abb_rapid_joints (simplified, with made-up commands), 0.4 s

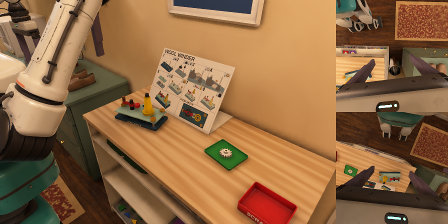R joints 142 9 -103 79 -39 97 -113, 373 -2 1244, 0 0 -100, 0 100 0, 128. L joints -12 117 30 110 121 -95 32, 361 370 1133, 0 0 -100, 0 100 0, 128. Torso joints 387. Base. Camera -40 -644 1454, 66 51 -54, 59 -80 -3
T_ROB_R: MoveAbsJ [141.7,8.8,-103.5,78.9,-39.5,97.1,-113.0], v10, fine, tool0;
T_ROB_R: g_MoveTo 128.0;
T_ROB_L: MoveAbsJ [-11.7,117.4,29.8,110.2,121.0,-94.7,31.7], v10, fine, tool0;
T_ROB_L: g_MoveTo 128.0;
Set_torso [387.0];
Set_base [0.0,0.0,0.0];

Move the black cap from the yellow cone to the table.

T_ROB_R: MoveAbsJ [141.8,9.0,-103.4,79.2,-39.5,97.0,-112.9], v200, fine, tool0;
T_ROB_L: MoveAbsJ [-11.8,117.8,29.9,110.2,121.1,-94.6,31.8], v150, fine, tool0;
Set_base [46.4,3.2,8.3];
